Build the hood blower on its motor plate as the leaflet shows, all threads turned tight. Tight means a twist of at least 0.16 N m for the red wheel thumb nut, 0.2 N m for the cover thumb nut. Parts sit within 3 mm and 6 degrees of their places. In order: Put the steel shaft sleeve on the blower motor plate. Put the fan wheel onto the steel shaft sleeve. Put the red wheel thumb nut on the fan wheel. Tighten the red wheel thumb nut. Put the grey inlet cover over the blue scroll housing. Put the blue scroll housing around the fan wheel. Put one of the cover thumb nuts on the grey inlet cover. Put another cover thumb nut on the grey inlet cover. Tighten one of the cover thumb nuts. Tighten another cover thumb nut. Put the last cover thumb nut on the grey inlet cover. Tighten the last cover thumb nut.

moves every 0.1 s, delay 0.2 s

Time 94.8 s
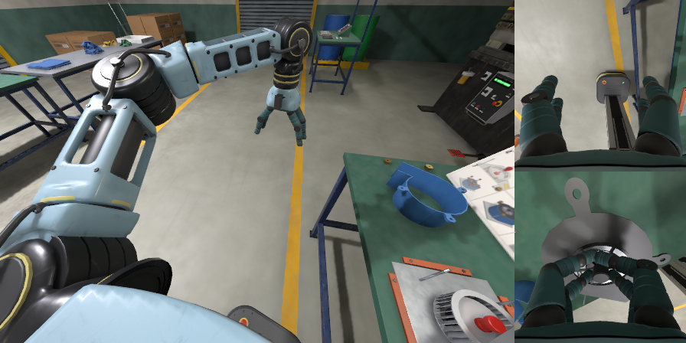C546 R632597234500600500426500433000t519490625i519501619m481518631r481483631e603557164 L514576361500600500589500454112t519566631i519434631m481434631r481566631e446533327 E527546

Rt500516491i500479488m500463478r500536478 B501501497
Rt500528483i500464474m500455466r500545466 B503503491
Rt499524486i500471479m500456468r500543469 B505505483
Rt500515492i500483489m500457469r500542470 B507507474
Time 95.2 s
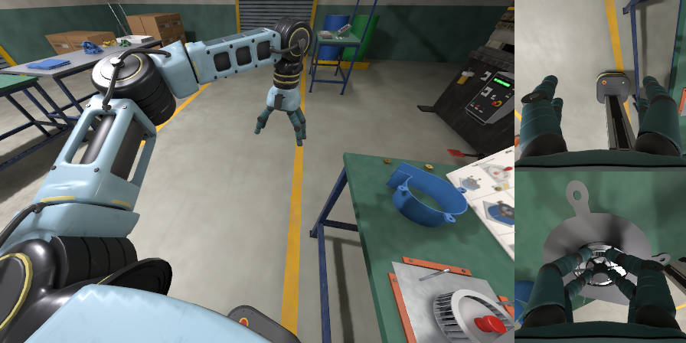C546 R632598234500600500426500433000t519488627i519503622m481518631r481483631e603557164 L514576361500600500589500454112t519566631i519434631m481434631r481566631e447533328 E527546

Rt500516491i500482489m500455467r500543467 B509510467
Rt500517491i500481489 B512512460
Ri500481488 B514513453
Rt500518490i500480487 B515515447
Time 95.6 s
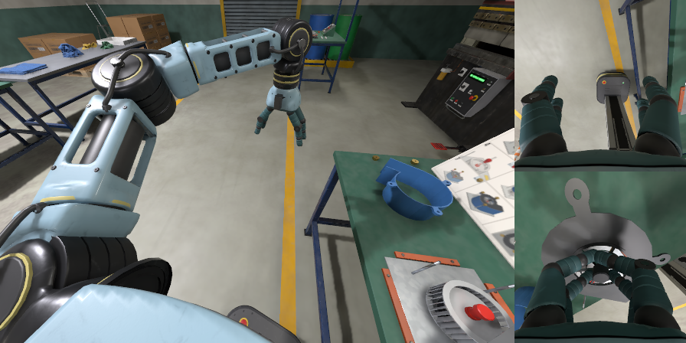C546 R632598234500600500426500433000t519491625i519499620m481518631r481483631e602557164 L514576361500600500589500454112t519566631i519434631m481434631r481566631e448533329 E527546

Rt500519489 B517517441
B519518436
Ri500480486 B520519431
Rt500520489 B521520427
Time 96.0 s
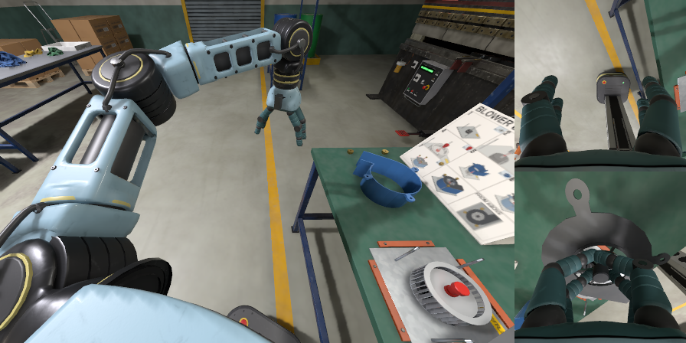C546 R632598234500600500426500433000t519490626i519499621m481518631r481483631e603557164 L514576361500600500589500454112t519566631i519434631m481434631r481566631e447533327 E527546

B523521424
B524522422
B524523420
Ri500479485 B524523418
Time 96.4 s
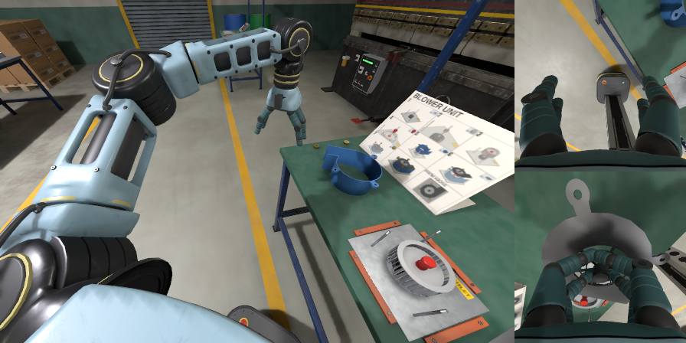C546 R632597234500600500426500433000t519491626i519499621m481518631r481483631e603557164 L514576361500600500589500454112t519566631i519434631m481434631r481566631e447533327 E527546

B524522418
R499499499 B524522419
B524522420
B523522422
